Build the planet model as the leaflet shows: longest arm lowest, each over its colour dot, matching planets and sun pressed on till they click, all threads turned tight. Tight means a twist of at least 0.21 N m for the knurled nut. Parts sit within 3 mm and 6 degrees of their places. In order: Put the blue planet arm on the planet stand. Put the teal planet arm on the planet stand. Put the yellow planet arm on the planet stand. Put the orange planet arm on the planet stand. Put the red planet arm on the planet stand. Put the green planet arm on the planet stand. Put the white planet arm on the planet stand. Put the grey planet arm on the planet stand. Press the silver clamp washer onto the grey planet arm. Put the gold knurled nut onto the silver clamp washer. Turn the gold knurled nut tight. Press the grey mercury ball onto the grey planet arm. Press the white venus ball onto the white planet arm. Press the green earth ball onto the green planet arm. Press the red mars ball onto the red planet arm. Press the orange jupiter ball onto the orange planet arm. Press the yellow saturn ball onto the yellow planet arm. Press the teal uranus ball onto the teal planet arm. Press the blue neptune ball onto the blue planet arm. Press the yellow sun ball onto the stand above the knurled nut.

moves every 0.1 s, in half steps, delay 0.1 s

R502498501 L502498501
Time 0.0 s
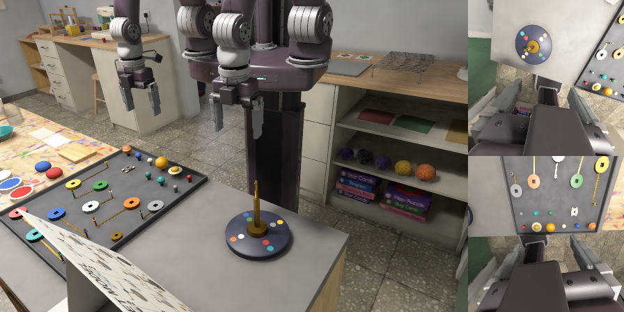C531 R429592475500600500412500547094e447472499 L501588422500600501411500546094e527475454

B499499506
B498498521
B496496538
B495495547
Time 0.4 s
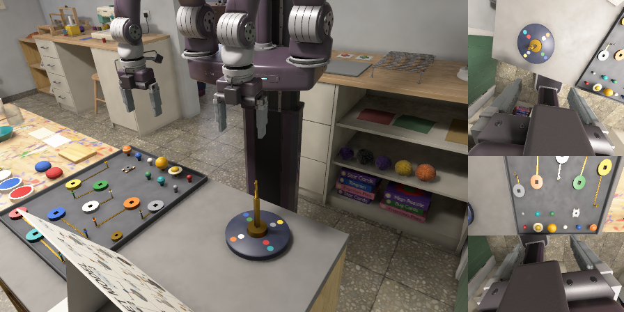C531 R431592471500600500409500542094e448472496 L506588422501600501409500541094e531475456

B495495544
B496497530
hold
B500500503
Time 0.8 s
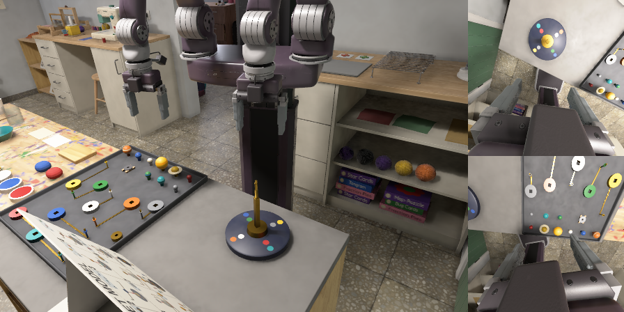C531 R436592466500600500406500533094e450472491 L515588424500600501405500532094e536475459

L500500500 B500500502
B500499504
B499499505
R501498504 B499499507
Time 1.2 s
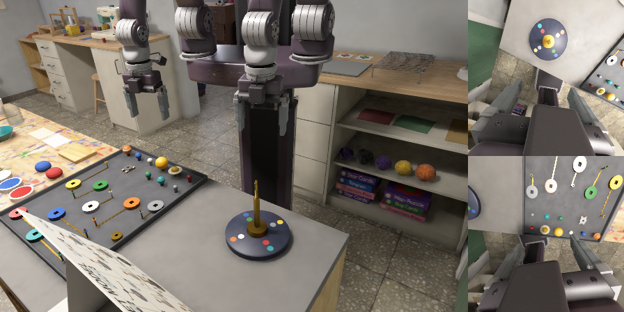C531 R436592465500600500405500532094e450472491 L516588424500600501405500532094e537475459

B499499509
B499499510
B499499512
B498499513
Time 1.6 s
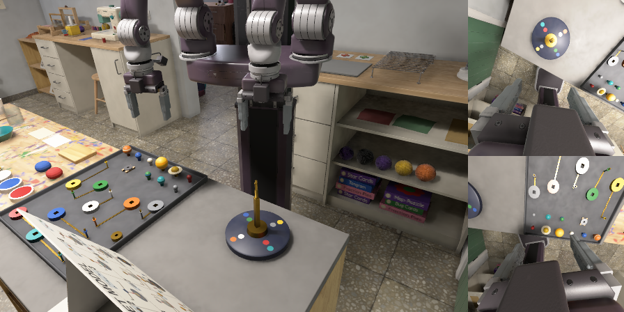C531 R437592463500600500405500530094e451472490 L518588424500600501404500529094e538475460

B498498514
B498498515
B498498516
B498499516
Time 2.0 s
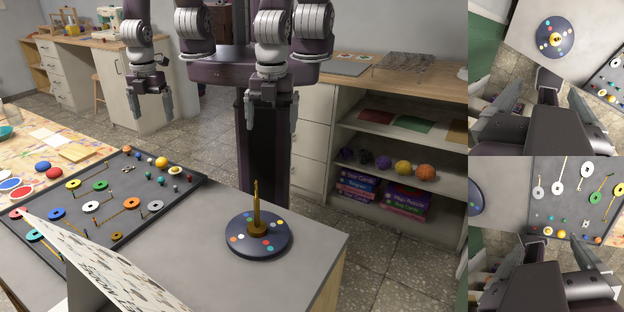C531 R440592461500600500403500526094e452472488 L522588426500600501403500525094e541475462

B498498517
B498498518
B498498518
B498498518
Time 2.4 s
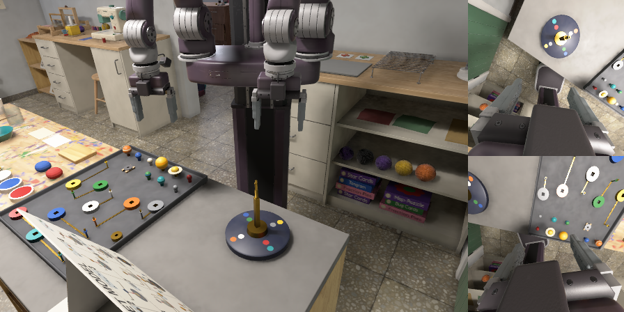C531 R443592458500600500402500521094e454472485 L527588427500600501402500520094e543475464

B498498519
B498498519
B498498518
B498498518
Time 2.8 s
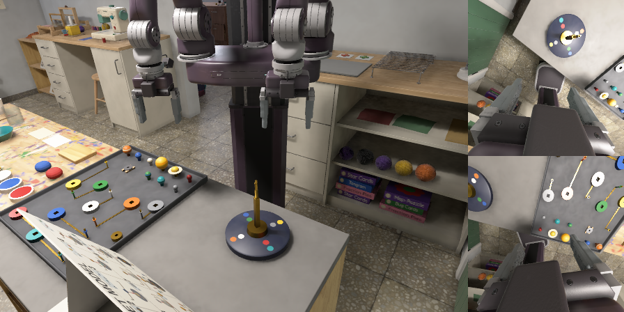C531 R446592455500600500401500515094e456472483 L532588428500600501401500514094e546475467

B498498517
B498498517
B498499516
B498499515
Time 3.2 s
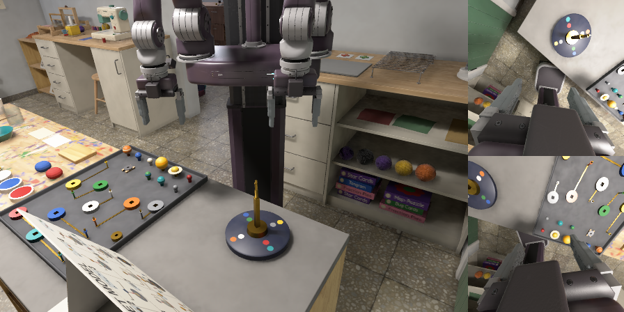C531 R449592452500600500401500510094e458472481 L536588430500600501400500509094e549475469

B499498514
B499498513
B499499512
B498499510
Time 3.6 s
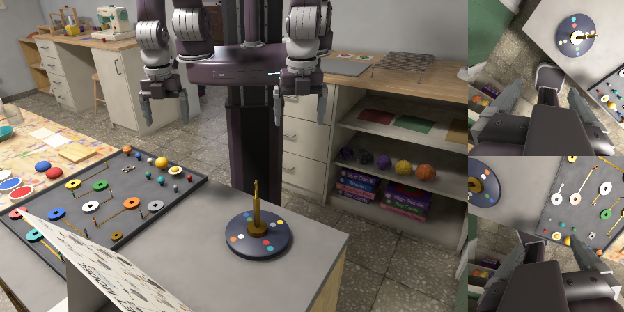C531 R452592450500600500400500507094e459472479 L539588431500600501400500506094e550475471

B499499509
B499499508
B499500506
B499500505
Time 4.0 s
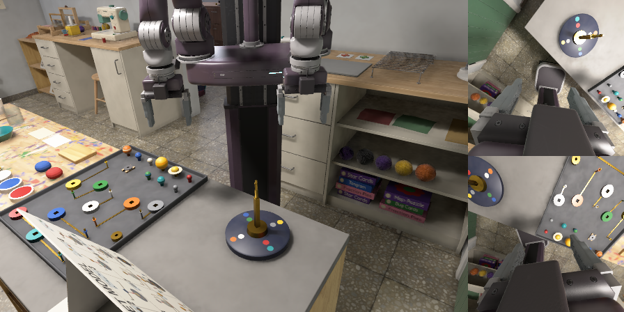C531 R454592449500600500400500504094e460472478 L542588433500600501400500503094e552475473

hold
hold
hold
hold
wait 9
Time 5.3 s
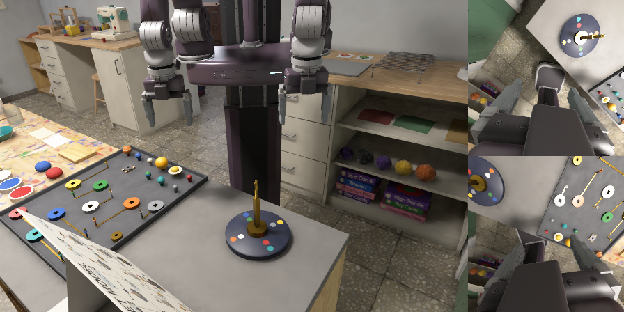C531 R454592449500600500400500504094e460472478 L542588433500600501400500503094e552475473

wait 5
B499500503
B497500514
B494500530
B490501547
B487501560
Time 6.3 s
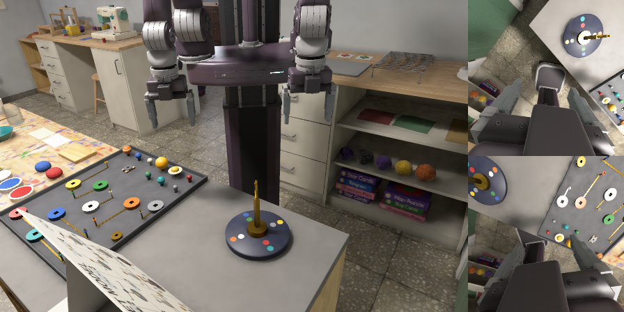C531 R459592447500600500400500498094e465472477 L548588436500600501400500497094e557475478

B485500567
B485500567
B487501562
B489501551
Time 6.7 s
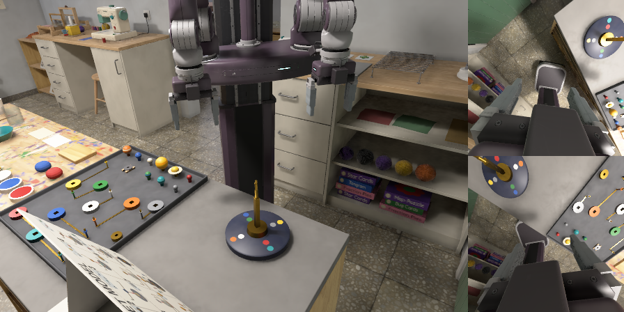C531 R476592445500600500402500479094e476472474 L566588451500600501402500478094e566475493

B492500535
B496500517
B499498511
B500495518
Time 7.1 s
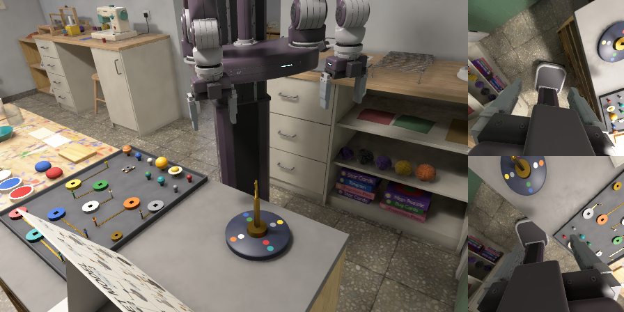C531 R484592444500600500404500471094e481473473 L573588458500600501405500470094e569475499

B499492533
B499489546
B498486558
B498484568
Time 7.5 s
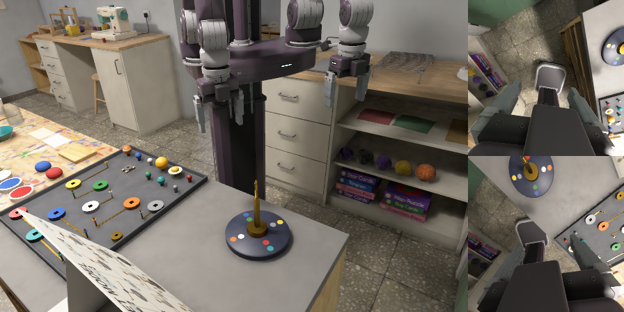C531 R491592440500600500408500461094e485472469 L578588463500600501408500460094e570475505

B498483573
B498482576
B498482576
B498483571
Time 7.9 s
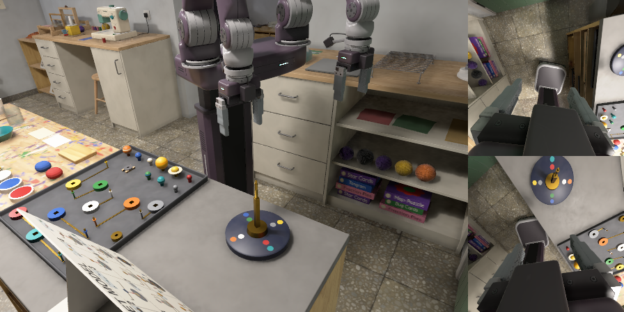C531 R506592436500600500418500442094e495473462 L586588477499600501419500441094e569475516

B498484564
B498487554
B498490542
B499494528
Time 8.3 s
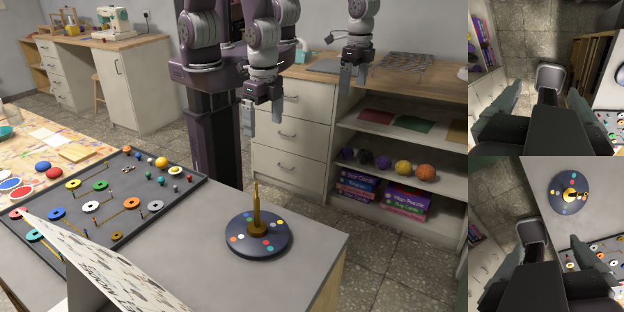C531 R519592435500600500430500429094e502472459 L590588489499600501431500428094e567475524

B500497513
hold
hold
hold
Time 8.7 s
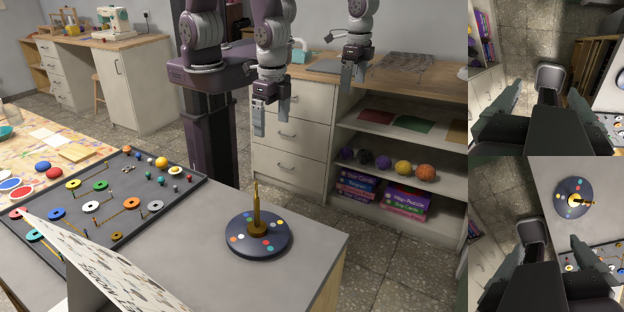C531 R522592435500600500432500426094e504472459 L591588492499600501433500426094e567475525

hold
R486502501500510500465
R470506503502524501500
R441514503503546503500
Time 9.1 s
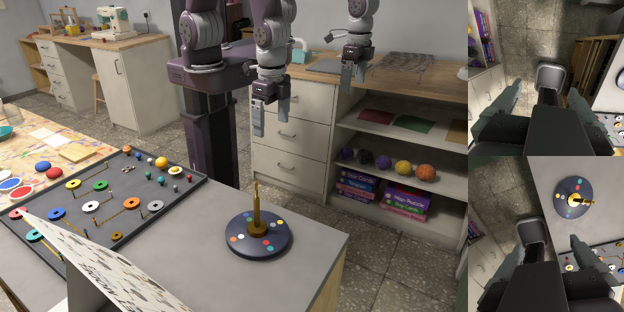C531 R520593435500600500429500430076e502473458 L591588492499600501433500426094e567475525

R415520503505566503500
R394526504507580503500
R386528504507588504500
R382530505507592504500
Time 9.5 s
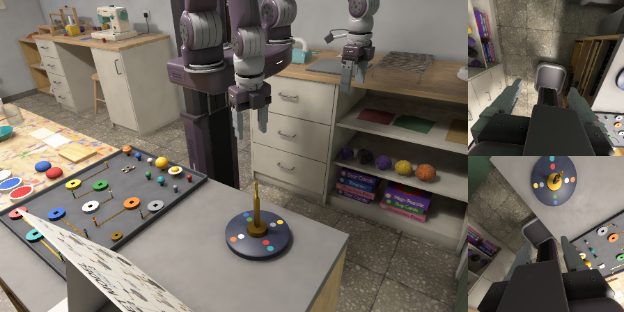C531 R502597435500600505404501471059e493475451 L591588492499600501433500426094e567475525

R384530506507594503500
R384530506508594500500
R384530506508594500500
R384532506508592498500
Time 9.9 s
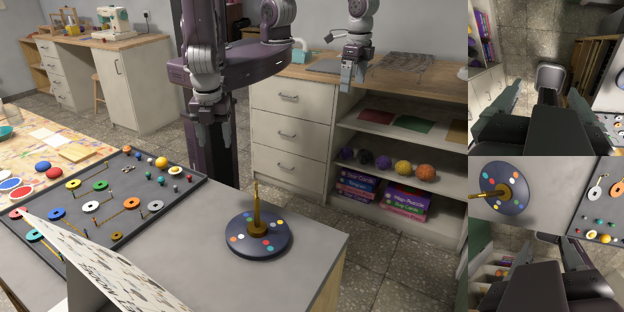C531 R482603435504599510405501530059e479478444 L591588492499600501433500426094e567475525

R386532504506592499500
R386532504505592497500
R388532503505592497500
R387532501503594495500
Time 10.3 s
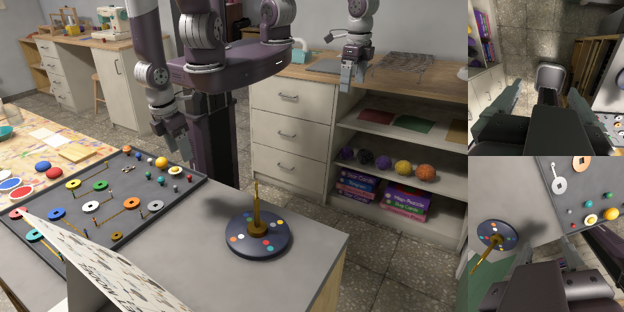C531 R455610435516598508451501587059e450487443 L591588492499600501433500426094e567475525

R387530499501594496500
R385530500501592496500
R385530500501592494500
R383530498499594494500
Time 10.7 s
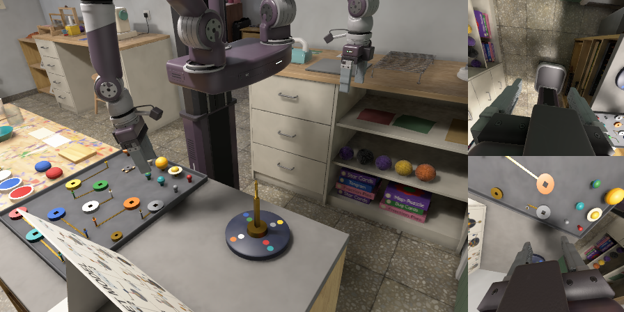C531 R432617435523597497515500599059e430496450 L591588492499600501433500426094e567475525

R382530496497594495500
R382530495495592497500
R380530495493594497500
R380528497493594497500
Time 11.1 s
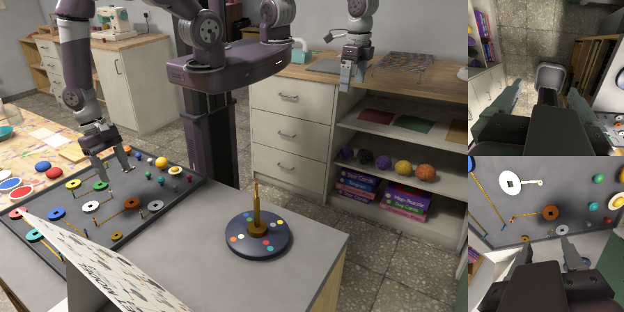C531 R407623434520596480574499568059e416505458 L591588492499600501433500426094e567475525

R376528498492594500500
R376530498492594500500
R376528498490592502500
R383526498491586504500
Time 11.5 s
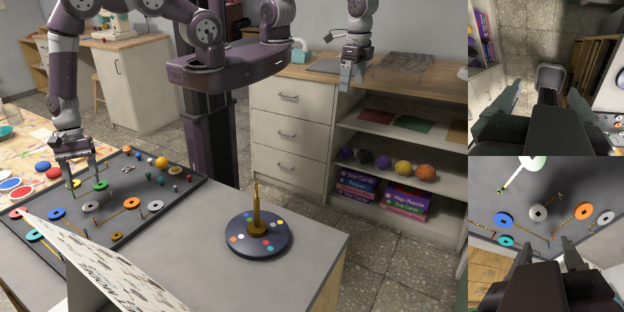C531 R382630433504594467600498507059e408516464 L591588492499600501433500426094e567475525

R398522501493578504500
R424516501495558503500
R451508501497538505500
R475502500499518504500
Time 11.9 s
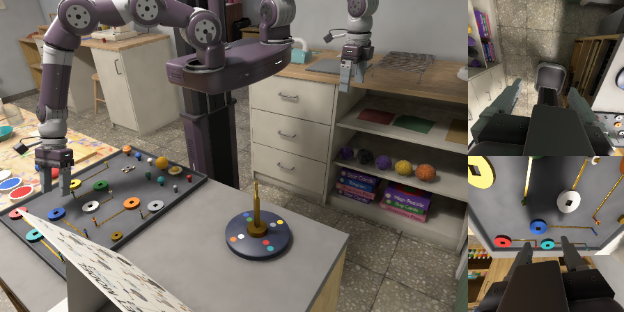C531 R363635433486593465591498460059e405523464 L591588492499600501433500426094e567475525

hold
hold
hold
hold
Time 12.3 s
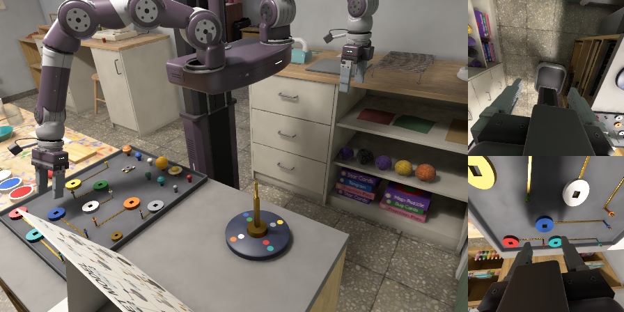C531 R361635433483592466589500455059e405523464 L591588492499600501433500426094e567475525

hold
R502496501
hold
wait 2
R502514500
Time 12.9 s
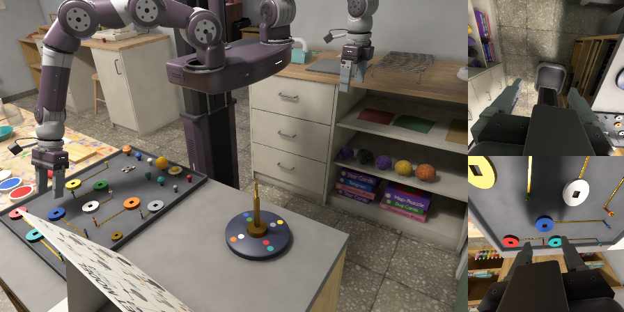C531 R361635433483592466589500455059e406523464 L591588492499600501433500426094e567475525

R502532500
R504546499500502500500
R502550500
R502550500
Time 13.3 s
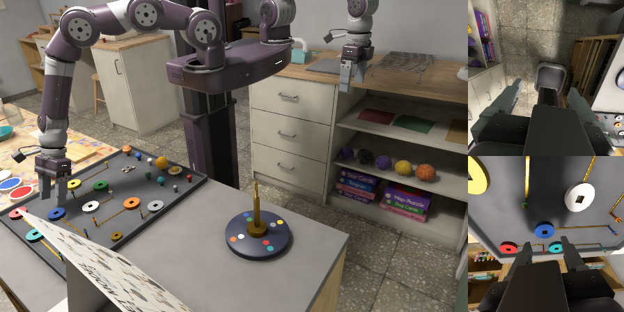C531 R361643432483592466589500455059e405531464 L591588492499600501433500426094e567475525

R500546500
R500534500
R502522501
hold
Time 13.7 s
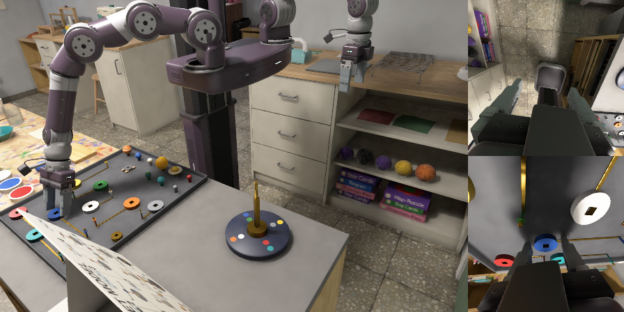C531 R361651432483592466589500454059e404539463 L591588492499600501433500426094e567475525

R502500501
hold
hold
R502498500500500500460
R502498500500500500460
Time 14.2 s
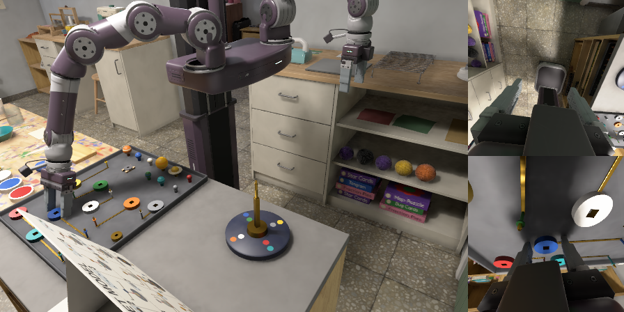C531 R361652432483592466589500454056e404539463 L591588492499600501433500426094e567475525

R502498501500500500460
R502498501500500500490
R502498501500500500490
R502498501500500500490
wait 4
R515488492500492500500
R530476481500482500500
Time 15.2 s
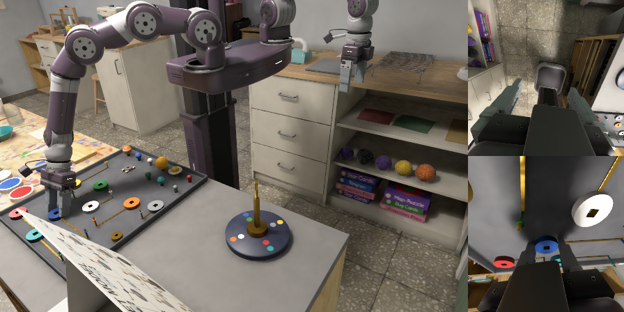C531 R362652432483592466589500455046e405538463 L591588492499600501433500426094e567475525

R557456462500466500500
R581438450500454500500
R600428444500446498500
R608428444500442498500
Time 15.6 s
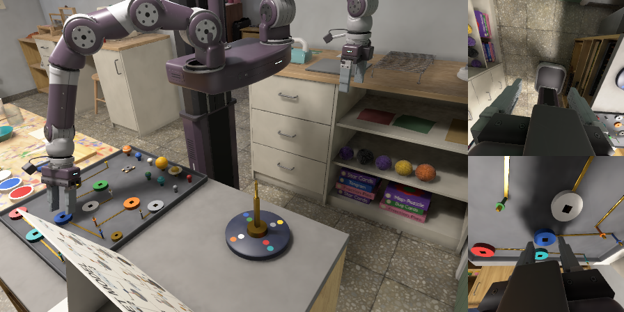C531 R374642424491592463598501479047e410526457 L591588492500600501433500426094e567475525

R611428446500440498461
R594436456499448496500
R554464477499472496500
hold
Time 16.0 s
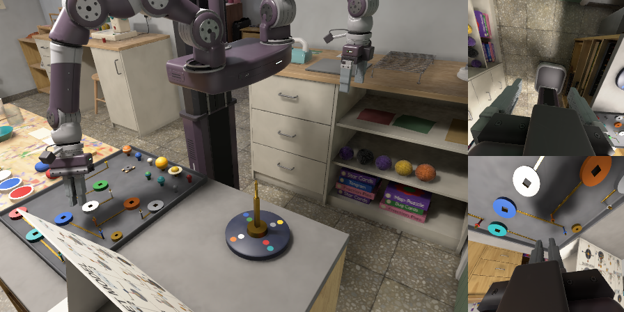C531 R394629414506592462599501516000e417514452 L591588492499600501433500426094e567475525

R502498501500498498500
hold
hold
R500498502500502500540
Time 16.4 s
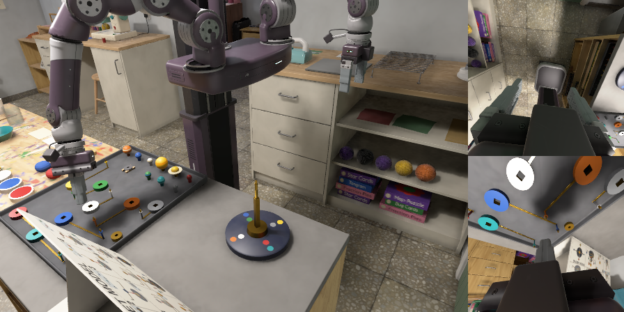C531 R395629413507592462598500518000e417514452 L591588492499600501433500426094e567475525

R490498509500508500540
R473498517500516500540
R445498529500530500523
R423500540500544500500
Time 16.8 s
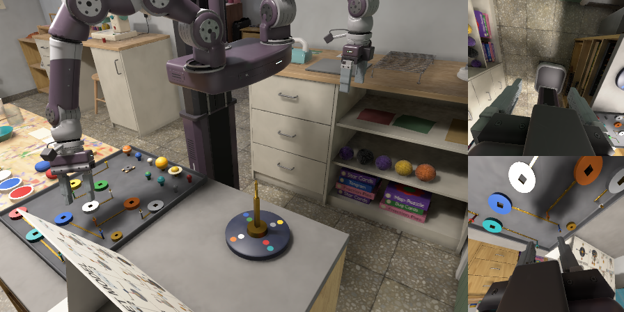C531 R391628415504592462600500510058e415514454 L591588492499600501433500426094e567475525

R411508549500552502500
R413516549500552502500
R435522538500540502500
R460524524500526502500
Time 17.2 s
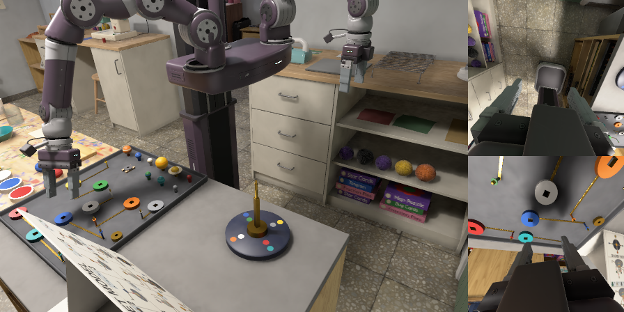C531 R373631425491592463597499475059e410519460 L591588492499600501433500426094e567475525

R482514510500514502500
R495504503
R500498502
hold
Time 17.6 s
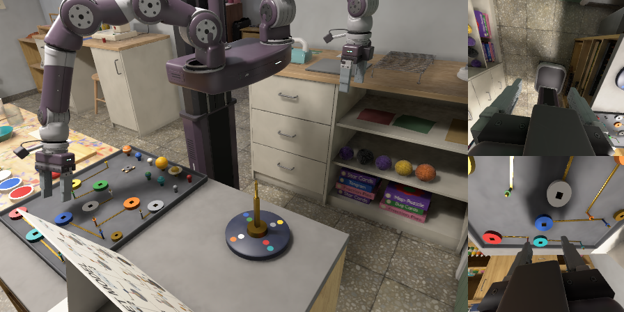C531 R369634426487592464594500466059e409521460 L591588492499600501433500426094e567475525

hold
hold
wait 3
R501512504
R500524502
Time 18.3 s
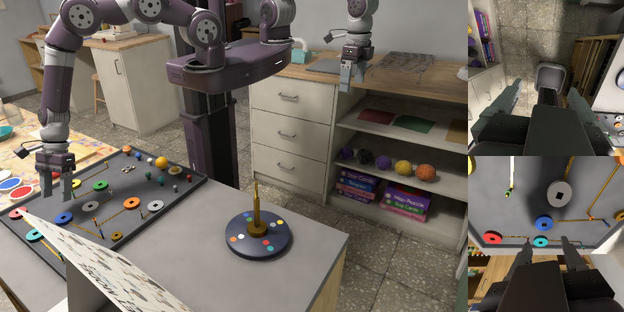C531 R369635427487592464594500467059e409522460 L591588492499600501433500426094e567475525

R502534501
R502538500
R500540502
R500540502
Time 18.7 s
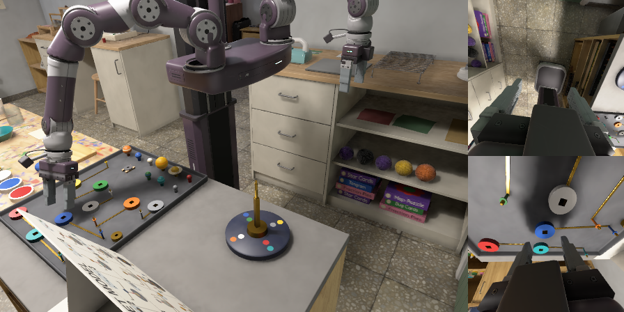C531 R369643427487593464594500467059e408530460 L591588492499600501433500426094e567475525

R500538502498500500500
R502536501
R502526501
R500516502
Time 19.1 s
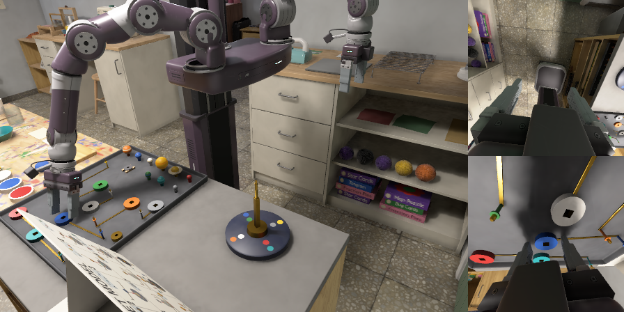C531 R369651427488592464594500467059e407537460 L591588492499600501433500426094e567475525

R500506502
hold
hold
R502498500500500500460
R502498500500500500460
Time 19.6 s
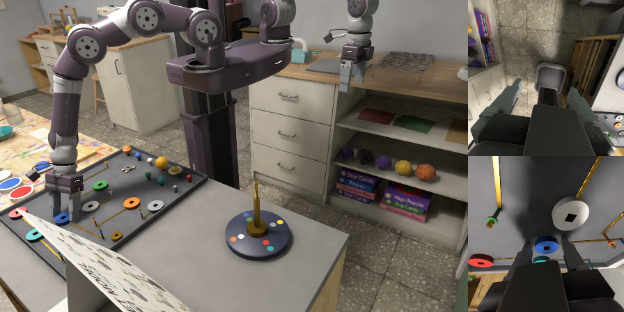C531 R369652427487592464594500467059e407538460 L591588492499600501433500426094e567475525

R502498501500500500460
R502498501500500500490
R502498501500500500490
R502498501500500500490
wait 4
R502486501
R504468501500498500500
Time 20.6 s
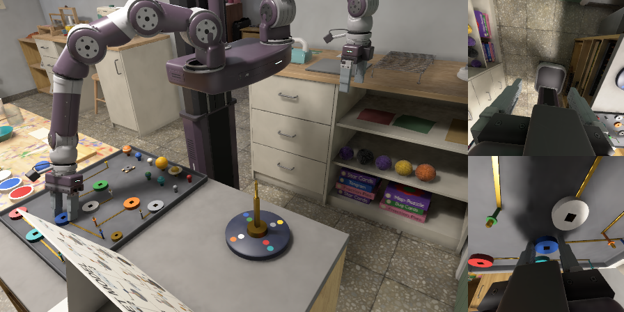C531 R369652427487592464594500467046e407538460 L591588492499600501433500426094e567475525

R514438497500492500500
R535416492500482500500
R562402486500468500500
R584400481500456500500
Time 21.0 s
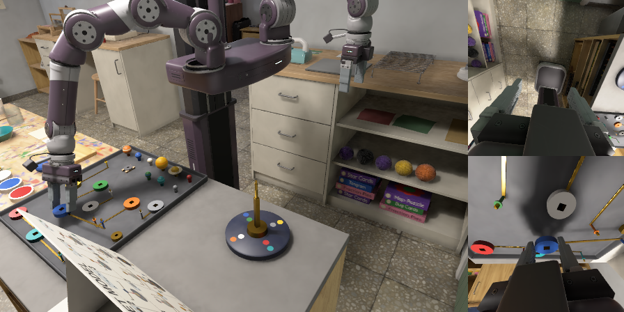C531 R374638426490592463597501475046e411522460 L591588492500600501433500426094e567475525

R600404479500448498500
R606408478500444498500
R608410477500442498500
R610412477501440498500
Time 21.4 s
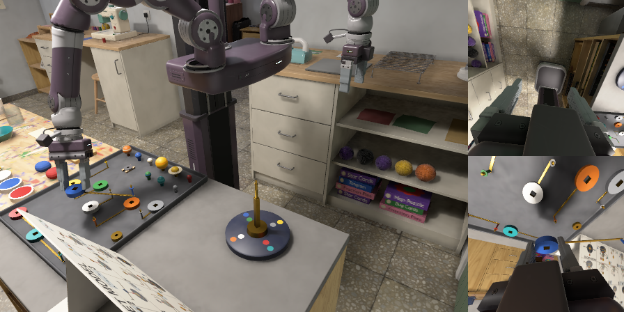C531 R394619421503592462599502512046e421502458 L591588492499600501433500426094e567475525

R616420477501438496500
R622432476500434498500
R630454476500430498500
R634476475501428498500
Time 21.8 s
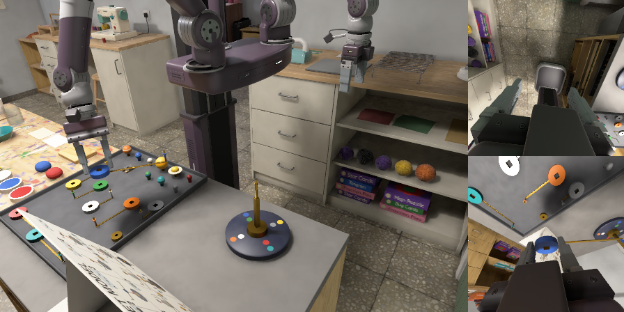C531 R418604416519593467584502554046e434489454 L591588492499600501433500426094e567475525

R634490475501426498500
R632494478500426498500
R635496479499426496500
R633496480499428496500
